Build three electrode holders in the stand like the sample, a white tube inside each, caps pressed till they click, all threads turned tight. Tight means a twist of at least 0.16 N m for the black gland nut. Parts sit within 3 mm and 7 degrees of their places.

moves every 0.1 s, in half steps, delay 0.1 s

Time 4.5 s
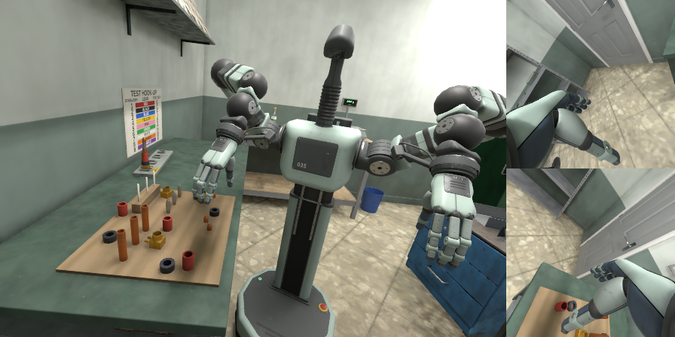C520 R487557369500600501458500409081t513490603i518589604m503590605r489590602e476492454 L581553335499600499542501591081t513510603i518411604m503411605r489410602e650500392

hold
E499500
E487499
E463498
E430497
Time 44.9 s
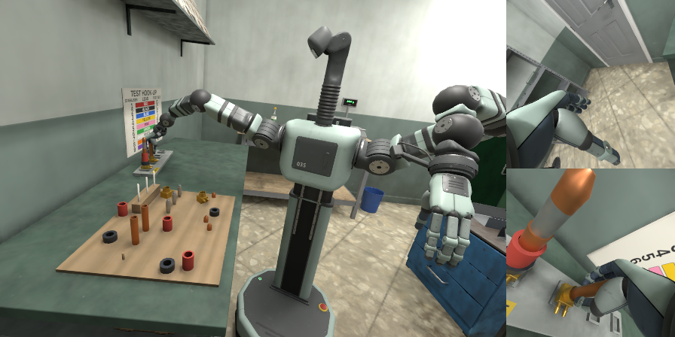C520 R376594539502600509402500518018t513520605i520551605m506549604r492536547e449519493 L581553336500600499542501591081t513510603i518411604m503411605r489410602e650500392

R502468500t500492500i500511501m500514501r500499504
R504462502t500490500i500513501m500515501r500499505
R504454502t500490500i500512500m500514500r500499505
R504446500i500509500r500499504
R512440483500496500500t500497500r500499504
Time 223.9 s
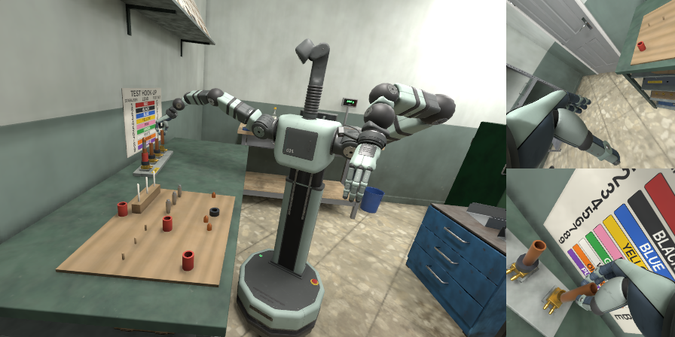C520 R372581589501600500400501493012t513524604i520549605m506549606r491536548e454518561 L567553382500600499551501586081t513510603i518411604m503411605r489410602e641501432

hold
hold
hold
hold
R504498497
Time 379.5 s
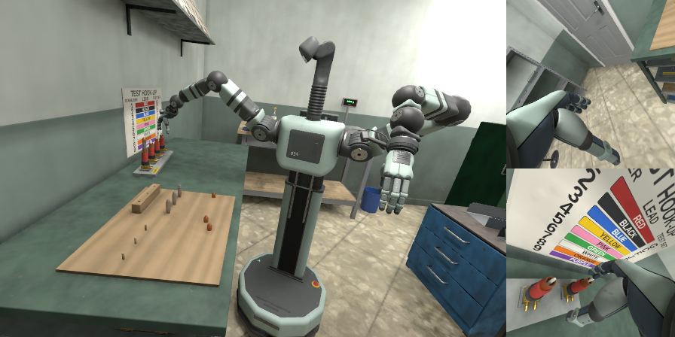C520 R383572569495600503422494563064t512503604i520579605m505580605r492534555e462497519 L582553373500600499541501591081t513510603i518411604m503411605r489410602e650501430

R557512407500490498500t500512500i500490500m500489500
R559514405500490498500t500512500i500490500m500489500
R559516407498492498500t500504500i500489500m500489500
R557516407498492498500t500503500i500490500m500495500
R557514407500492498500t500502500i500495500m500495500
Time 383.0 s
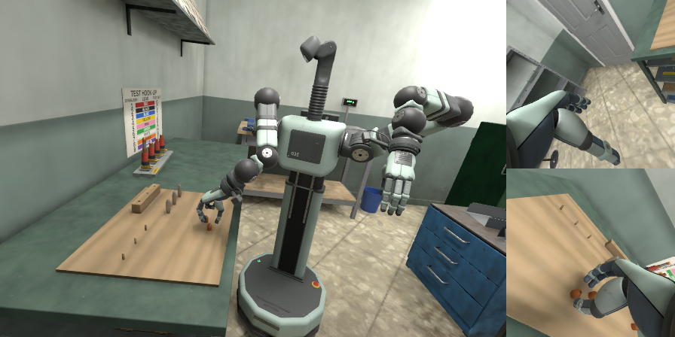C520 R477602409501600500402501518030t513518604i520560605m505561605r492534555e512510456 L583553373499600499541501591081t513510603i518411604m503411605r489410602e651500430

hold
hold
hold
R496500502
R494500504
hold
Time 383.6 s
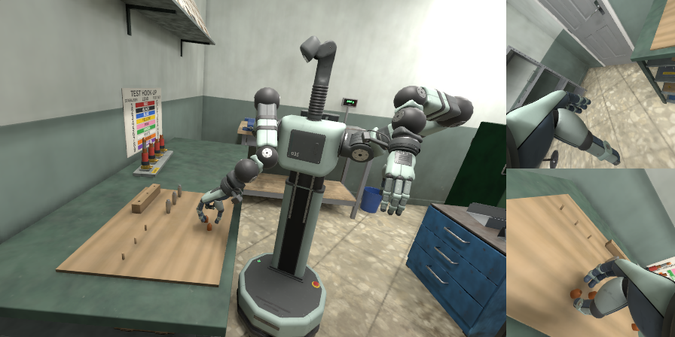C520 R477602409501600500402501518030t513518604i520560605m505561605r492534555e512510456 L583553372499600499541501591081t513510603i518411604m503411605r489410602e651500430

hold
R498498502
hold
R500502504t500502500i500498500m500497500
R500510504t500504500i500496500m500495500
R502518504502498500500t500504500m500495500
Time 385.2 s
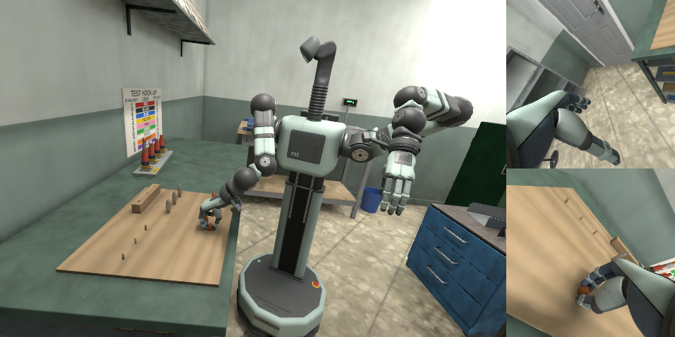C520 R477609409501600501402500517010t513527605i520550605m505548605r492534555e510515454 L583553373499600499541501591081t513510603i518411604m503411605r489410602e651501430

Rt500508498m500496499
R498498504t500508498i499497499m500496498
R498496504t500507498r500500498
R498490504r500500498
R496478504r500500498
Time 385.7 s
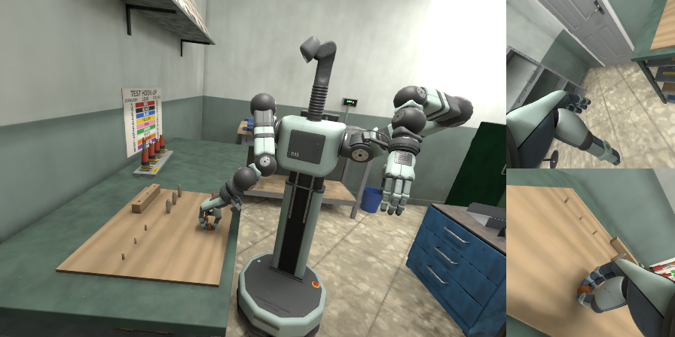C520 R477608409501600501402500517009t513527604i520550605m505548605r492534551e510514454 L583553373499600499541501591081t513510603i518411604m503411605r489410602e651501430

R491464507
R473454514r500500498
R448456526
R427462536
R415468541m500496499r500501499
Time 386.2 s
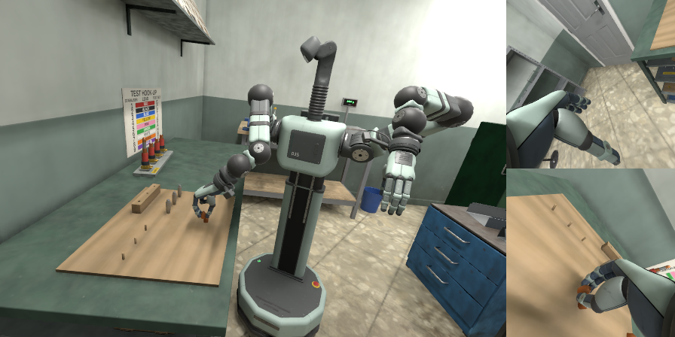C520 R465597415501600501402500517009t513527604i520550605m505548605r492534549e504506460 L583553373499600499541501591081t513510603i518411604m503411605r489410602e651501430

R411472543
R415474541498500500500
R415474541
R417476541
R427488536
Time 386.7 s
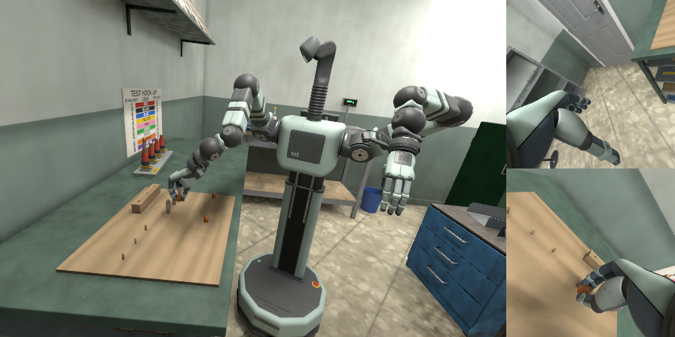C520 R444592424501600500402501517009t513527604i520550605m506548606r492535548e492500469 L583553373499600499541501591081t513510603i518411604m503411605r489410602e651501430

R450508524
R473520514
hold
hold
hold
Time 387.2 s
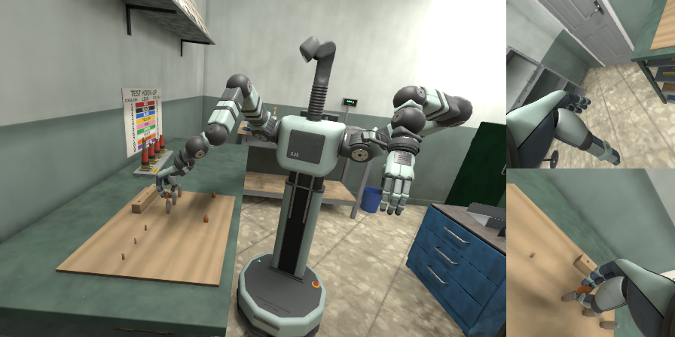C520 R437594427501600500402501517009t513527604i520550605m506548606r492535548e487502470 L583553372499600499541501591081t513510603i518411604m503411605r489410602e651501430

hold
hold
hold
R502500502
hold
hold
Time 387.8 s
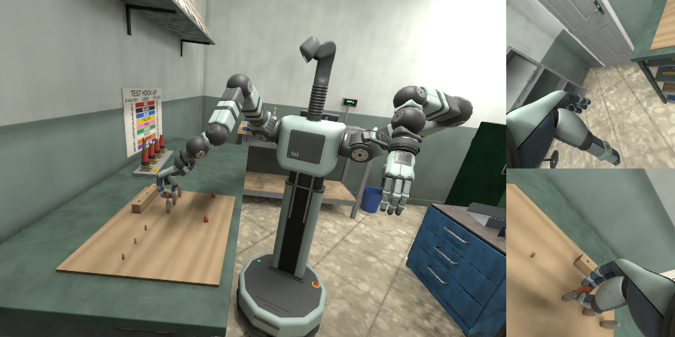C520 R437594427501600500402501517009t513527604i520550605m506548606r492535548e488502470 L583553373499600499541501591081t513510603i518411604m503411605r489410602e651501430

hold
R502502504498502502500
R504504504498500504500
R502508504498500504500
R500508502500500502500
R500510502
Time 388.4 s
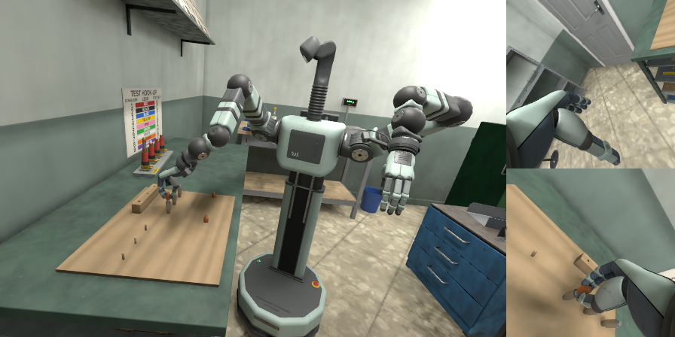C520 R438596427499600500402499518009t513527604i520550605m506548606r492535548e488502469 L583553373499600499541501591081t513510603i518411604m503411605r489410602e651501430

R500510502
hold
hold
hold
R500502502t500504499i500498499m500498499
R500504502t500499500i500499500m500499500
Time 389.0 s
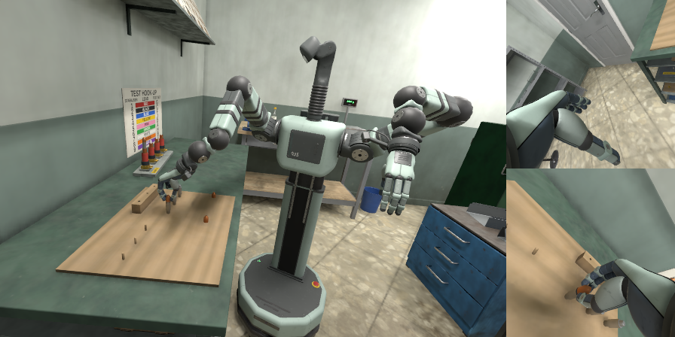C520 R438597427498600500402498518009t513527604i520550605m506548606r492535548e488503468 L583553373499600499541501591081t513510603i518411604m503411605r489410602e651501430

Ri500501500m500501500
hold
Rt500499500i500502500m500502500
R500494504i500502500m500502500
R500488504t500495500i500505500m500506500
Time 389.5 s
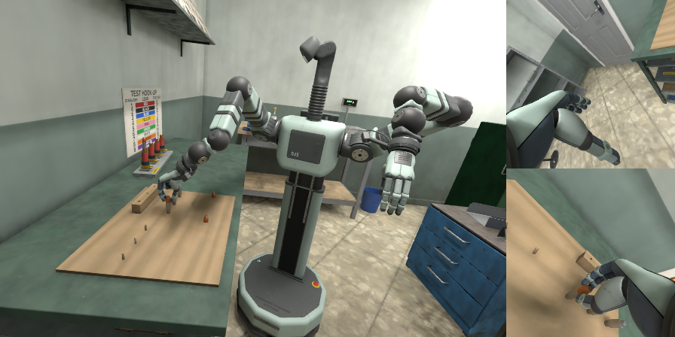C520 R438598427498600500402498518013t513525605i520552605m506550606r492535548e488503468 L583553373499600499541501591081t513510603i518411604m503411605r489410602e651501430

R500480502t500492500i500508500m500510499r500499504
R500472502t500490500i500510500m500512499r500499505
R498468502t500489500i500511500m500512500r500499505
R487476507t500491500i500509500m500509500r500500504
R473486508500500498500t500495500
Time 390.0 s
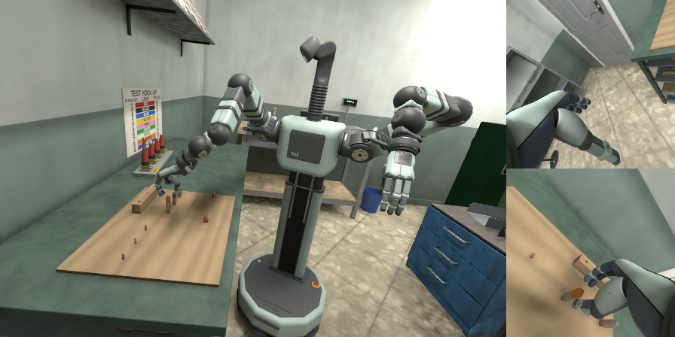C520 R437591428498600500402498518041t513512605i520566605m506566605r492534554e488500470 L583553373499600499541501591081t513510603i518411604m503411605r489410602e651501430

R463494509
R465500509502500498500
R478504506502500498500
R494506502
R502506502
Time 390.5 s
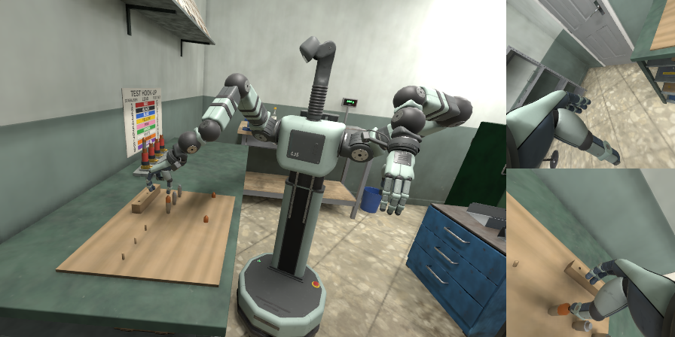C520 R430591429500600501402500518046t513510605i520569605m506568605r492534555e485502471 L583553373500600499541501591081t513510603i518411604m503411605r489410602e651501430

R502508502
R500510502
R500510502
R500514504
R500518504
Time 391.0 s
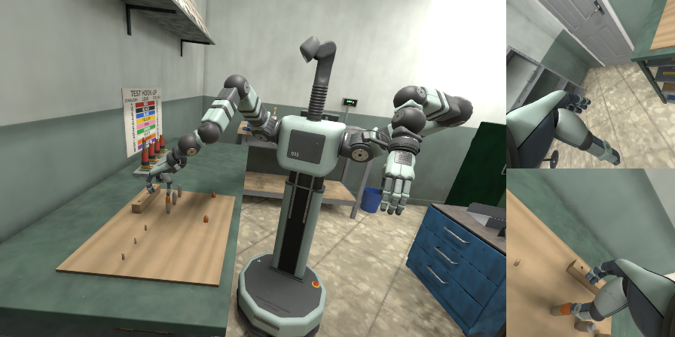C520 R431593428500600500402500518047t512509604i520569605m506568605r492534555e485503471 L583553373499600499541501591081t513510603i518411604m503411605r489410602e651501430

R500524504t500501500
R498526502
R498528502
hold
R500520506t503502501
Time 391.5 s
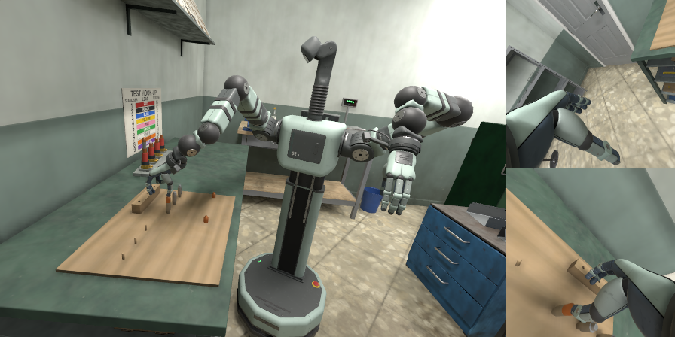C520 R430594428501600499402501518047t511509604i520569605m506568605r492534555e484504470 L583553373499600499541501591081t513510603i518411604m503411605r489410602e650501430

R500510506
R500498506t503502501
R500486504
R504466504t502502501
R510452503
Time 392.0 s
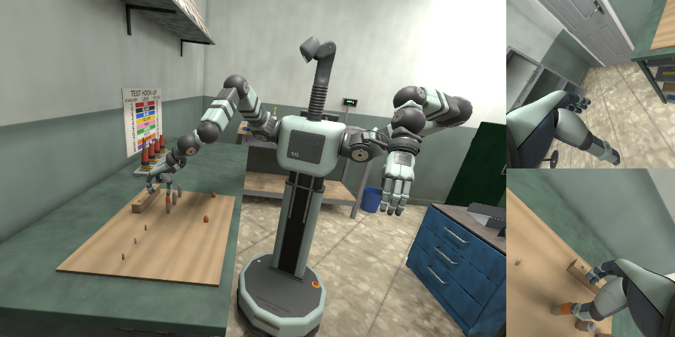C520 R430592428501600501402501518045t514511605i520569605m506568605r492534555e485501472 L582554372500600499541501591081t513510603i518411604m503411605r489410602e651501430

R530468500t499499500
R546498494
R536520493
R514530497
R502522502
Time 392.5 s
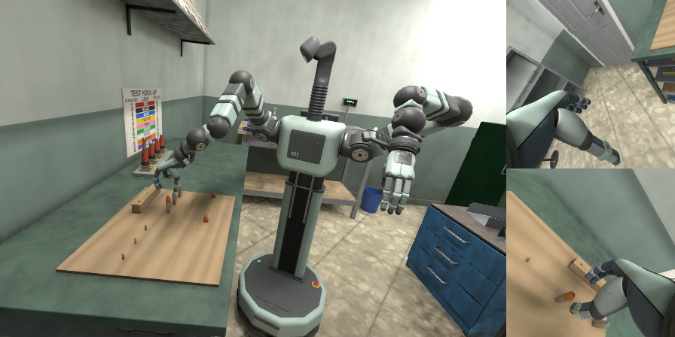C520 R438589427500600501402500518046t513510605i520569605m506568605r492534555e489500471 L583553373499600499541501591081t513510603i518411604m503411605r489410602e651501430

hold
hold
hold
hold
hold
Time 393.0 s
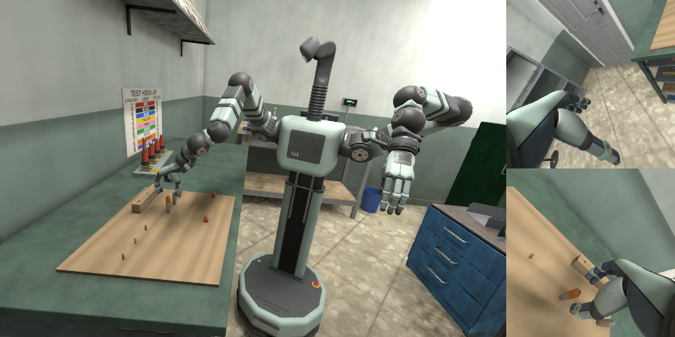C520 R438591427500600501402500518046t513510605i520569605m506568605r492534555e489500470 L583553373499600499541501591081t513510603i518411604m503411605r489410602e651501430

R498508502t500503500i500496500m500497500
R498516502t500505500i500495500m500495500
R498524502498500500500i500495500
R500528502t500505500i500495500m500495500
R500526504t500505500i500495500m500495500
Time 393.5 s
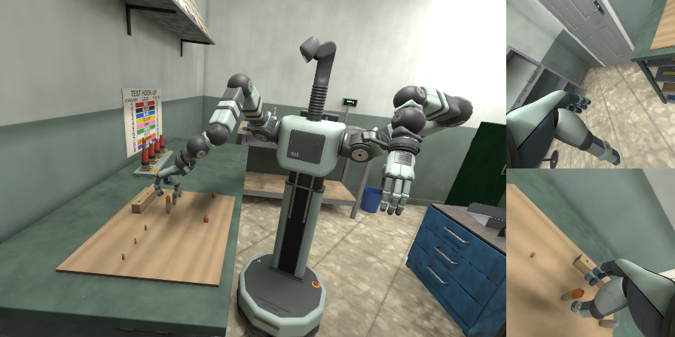C520 R438596427500600500402500518036t513515605i520563605m506563605r492534555e487503469 L583553373499600499541501591081t513510603i518411604m503411605r489410602e651501430

R500516502t500505500i500495500m500495500
R500508502t500505500i500495500m500495500
Rt499505500i500495500m500495500
Rt499506500i500495500m500495500
Rt500506500i500495500m500495500
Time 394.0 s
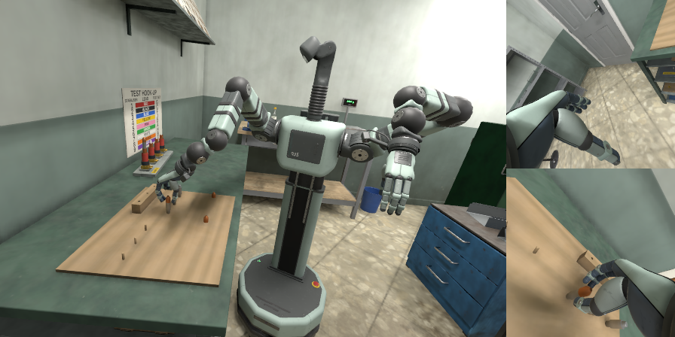C520 R438598427500600500402500518022t513521605i520556605m506556605r492534555e487504468 L583553373499600499541501591081t513510603i518411604m503411605r489410602e651501430

Rt500506500i500495500m500495500
Rt500506500i500495500m500495500
Rt500506500i500495500m500495500
Rt500501499i500494500m499500500
Rt500506498i500498499m499498499
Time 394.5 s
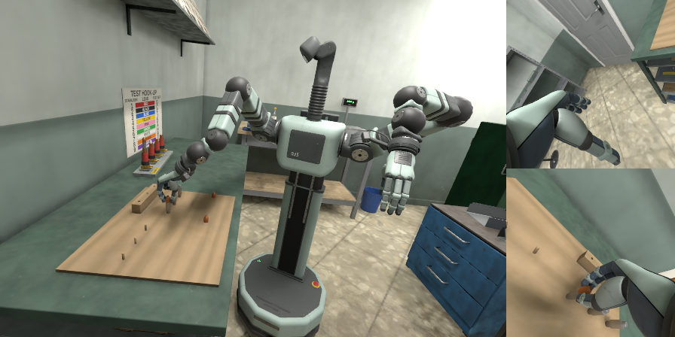C520 R438598427500600500402500518011t513526606i520549606m506550606r492534555e487504468 L583553373499600499541501591081t513510603i518411604m503411605r489410602e651501430

Rt501511496i499497498m499496497r500500499
Rt501514496m500494497r500500497
Rt501510497m500496498
Ri499496499
Rr500500498
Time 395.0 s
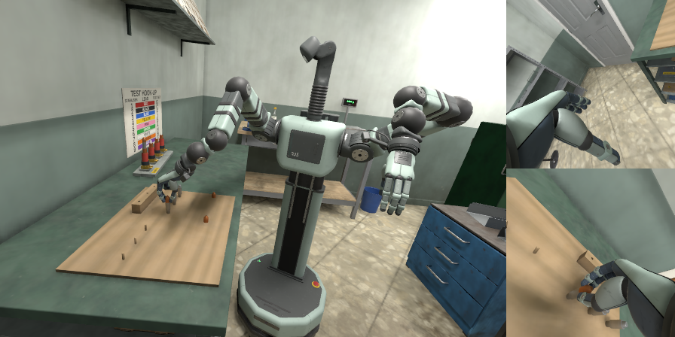C520 R438598427500600500402500518009t513529605i520550606m505551605r492534552e487504468 L583553373499600499541501591081t513510603i518411604m503411605r489410602e651501430

Rm500495498r500500498
R500492504
R500486504r500500498
R500480502
R500476502
R500470502i499495498r500501498
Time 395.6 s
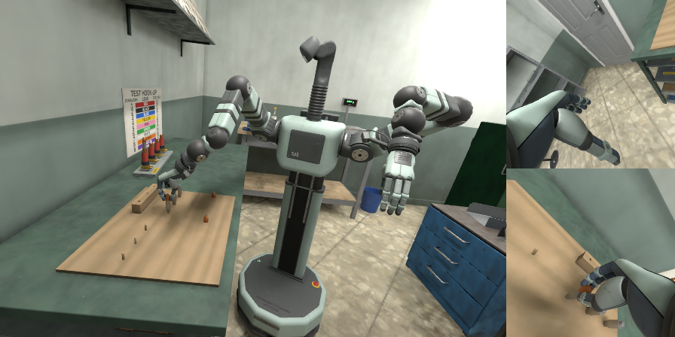C520 R438595427500600500402500518009t513529605i520549606m505551605r492534549e487502469 L583553373499600499541501591081t513510603i518411604m503411605r489410602e651501430

R498464506t500510497m500494498
R490456525t501511497i499494498
R478448548t501512496m500493497r500501499
R464450571
R453458586
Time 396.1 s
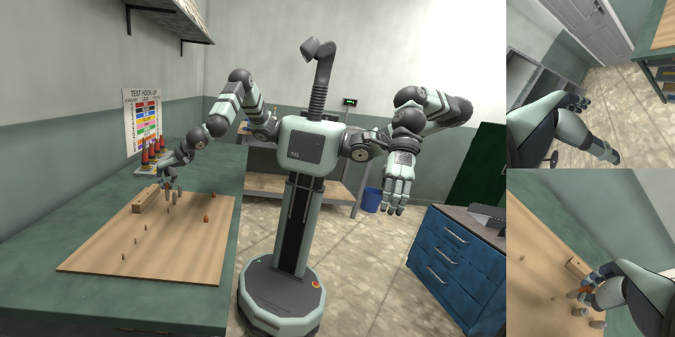C520 R434585433500600500402500518008t512529605i520549605m505551605r492536547e486493479 L583553372499600499541501591081t513510603i518411604m503411605r489410602e651501430

R447468595
R446474599
R448476598
R448476600
R450476598
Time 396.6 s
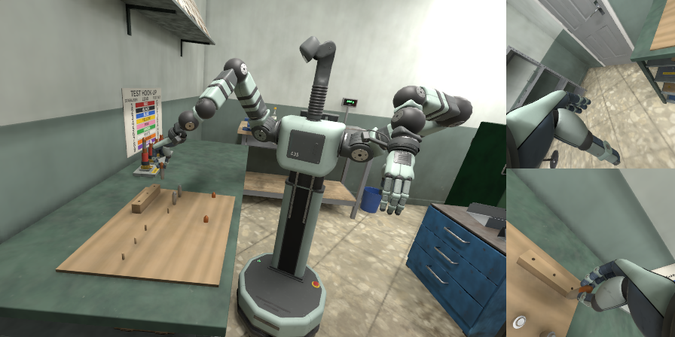C520 R419576460500600500402500518008t512529604i520549605m505551605r492536547e479486499 L583553373499600499541501591081t513510603i518411604m503411605r489410602e651501430

R450476600
R450476598
R448476598
R448476596e502492544
R448476598e514488521
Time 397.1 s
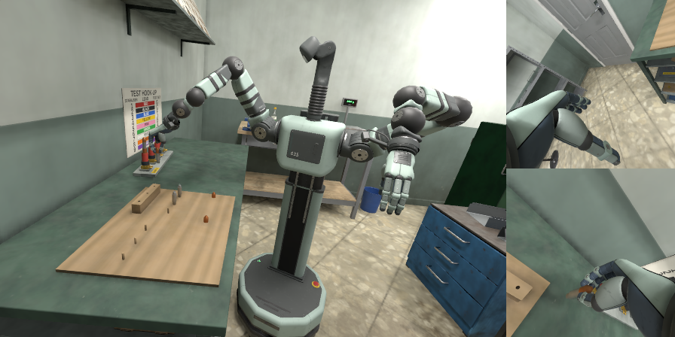C520 R405571486501600500402501518008t512529604i520549605m505551605r492536547e477483517 L582553373500600499541501591081t513510603i518411604m503411605r489410602e651501430

R450474596e516490505
R452474598e510494499
R450472596e502500496
R450474598e492506495
R450476598e482512495
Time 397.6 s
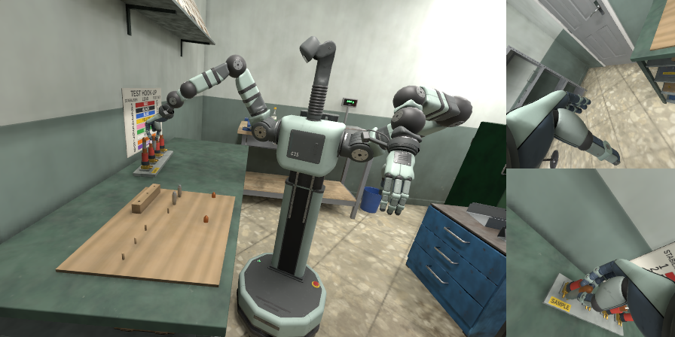C520 R393565509501600500402501518008t512529604i520549605m505551605r492536547e479482518 L583553373500600499541501591081t513510603i518411604m503411605r489410602e651501430

R450476598e472518498
R452476596e466524503
R453478592e461530509
R464494573e461530511
R478510548e468528507
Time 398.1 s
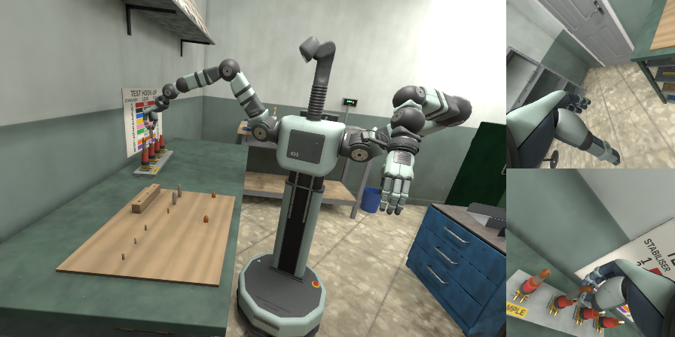C520 R378560535501600500402501518008t512529604i520549605m505551605r492536547e470489519 L582553373500600499541501591081t513510603i518411604m503411605r489410602e651501430

R490510523e482516501
R499502508
hold
hold
hold
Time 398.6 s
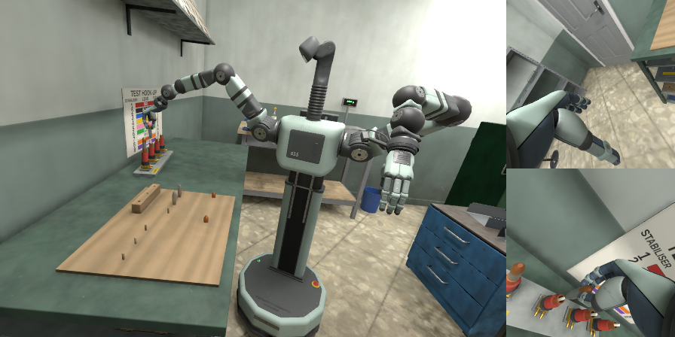C520 R377562538500600500402500518008t512529604i520549605m505551605r492536547e468491520 L582553373500600499541501591081t513510603i518411604m503411605r489410602e651501430

hold
hold
R504496500t502511497i498494498
hold
hold
hold
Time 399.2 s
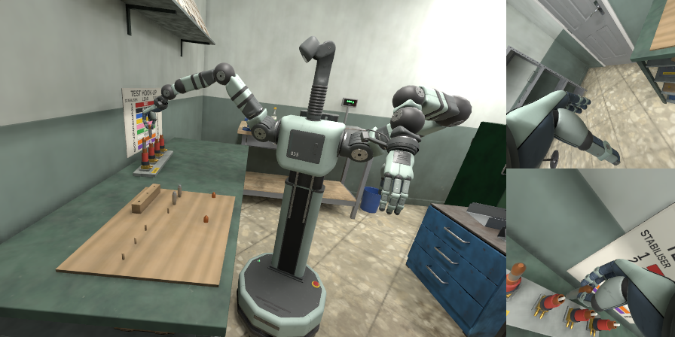C520 R377562538500600500402500518008t513529605i520549605m505550605r492536547e468490520 L582553373500600499541501591081t513510603i518411604m503411605r489410602e650501430

hold
R506506500502500502500
R508516499504500504500
R506516500502500504500
R504512500
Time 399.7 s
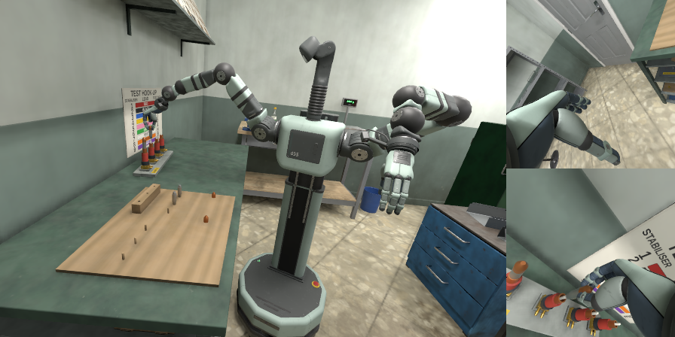C520 R378564538499600502402498518008t513528605i520549605m505550605r492536547e468491518 L582553373500600499541501591081t513510603i518411604m503411605r489410602e650501430

R502510502
R502510502
R502508500
R502506500
R502504502t500512496
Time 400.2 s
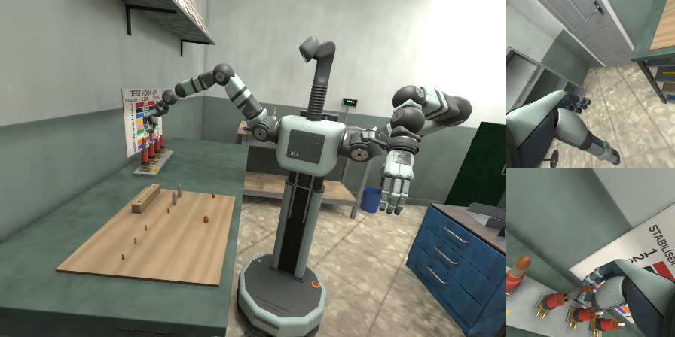C520 R377567538499600501402498518008t513528605i520549605m505550605r492536547e467492518 L582553373500600499541501591081t513510603i518411604m503411605r489410602e650501430

R502500502
hold
hold
R504500500502500502500
R504502500
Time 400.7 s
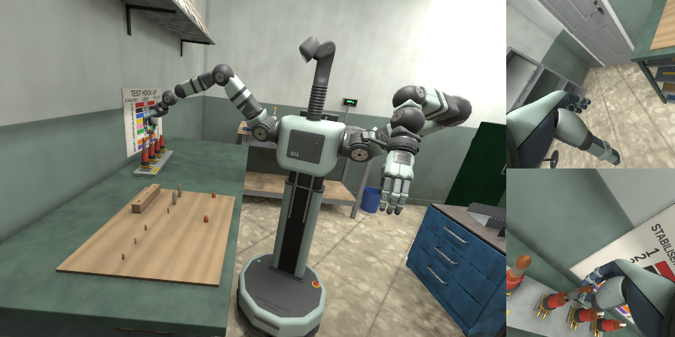C520 R377568538498600502402498518008t512529605i520548605m505550605r492536547e466492518 L582553373500600499541501591081t513510603i518411604m503411605r489410602e650501430

R502504500
R502506502
R502508502
R504510502
R502510502
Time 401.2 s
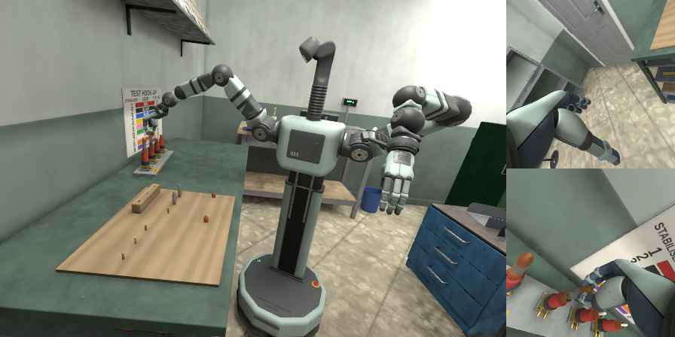C520 R377570538498600502402498518008t512529605i520548605m505550605r492536547e466493517 L582553373500600499541501591081t513510603i518411604m503411605r489410602e650501430

R502508502
hold
hold
hold
R504500500t501506498i499497499m500497499
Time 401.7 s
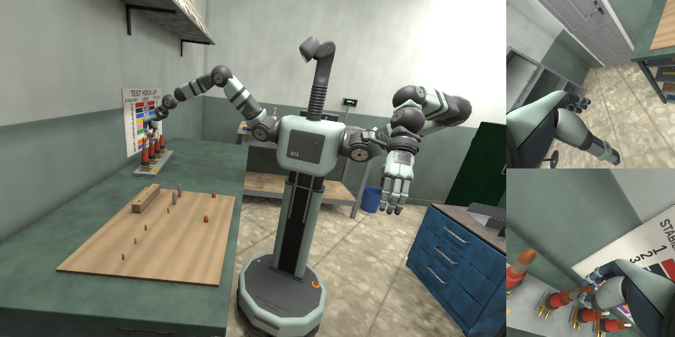C520 R377572538498600502402498518008t512529605i520548605m505550605r492536547e465493518 L582553373500600499541501591081t513510603i518411604m503411605r489410602e650501430

R502502500t501500500i500499500m500499500
R502502502t500499500i500501500m500501500
Ri500501500
R504498502t500500499i500502500m500501500
R502494502t500499500m500502500
R502486502t500495500i500506500m500505500
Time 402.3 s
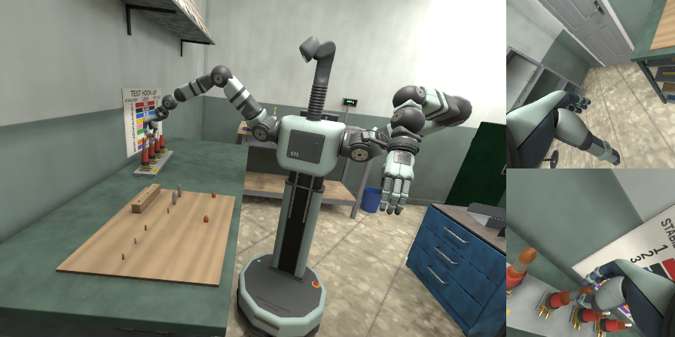C520 R377572538498600502402498518013t512526605i520551605m505552606r492536547e465493518 L582553373500600499541501591081t513510603i518411604m503411605r489410602e650501430

R504476500t500492500i500509500m500509500r500499504
R509454493i500509500
R517440485i500505500m500504500r500499504
R539458459r500499504
R559490431r500499504
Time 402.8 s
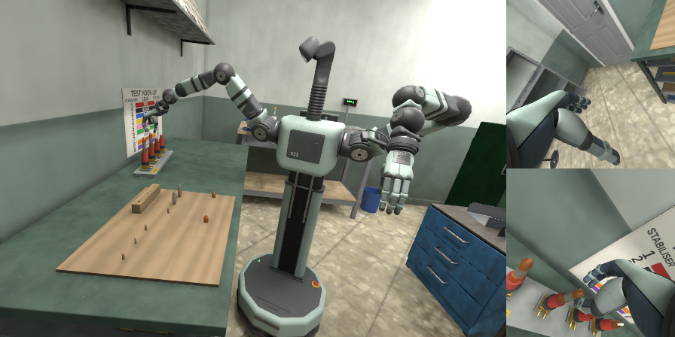C520 R379563535498600502402497518029t512519605i520560605m505561605r492535551e471488515 L582553373500600499541501591081t513510603i518411604m503411605r489410602e650501430

R568514416
R570522416r500500502
R568524418500500498500t501500500
R570526418
R568526420
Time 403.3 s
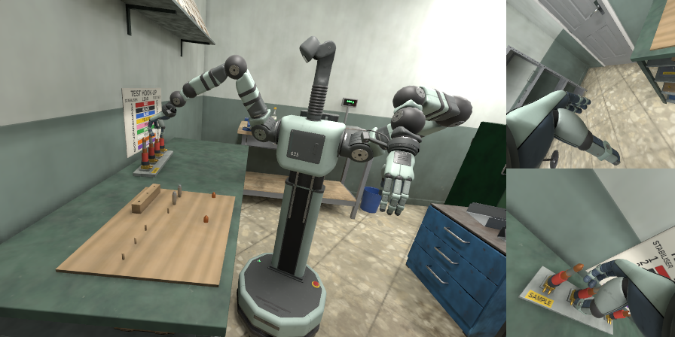C520 R398568511498600502402498518030t513518605i520560605m505561605r492534555e484483499 L582553373500600499541501591081t513510603i518411604m503411605r489410602e650501430

R568526418
R568524416
R570526416498500498500
R568526418
R566524418e556516443
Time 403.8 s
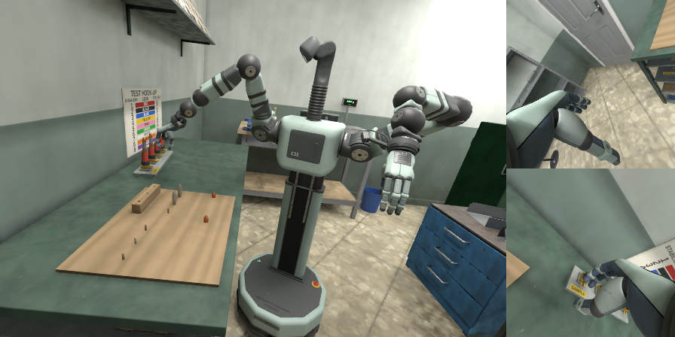C520 R416575489499600502402498518030t513518605i520560605m505561605r492534555e498483485 L583553373500600499541501591081t513510603i518411604m503411605r489410602e651501430

R566524418
R568526418
R568526418e550516470
R566526420500500498500e531506489
R566526420e516498501
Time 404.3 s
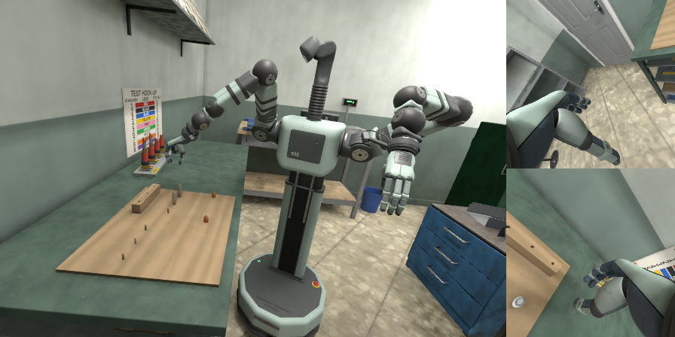C520 R434582467499600502402499518030t513518605i520560605m505561605r492534555e512487475 L583554372499600499541501591081t513510603i518411604m503411605r489410602e651501430

R566526420498500498500e502498500
R566526418e494504496
R568526416e487510489
R568526416e490518481
R568526418e494524472
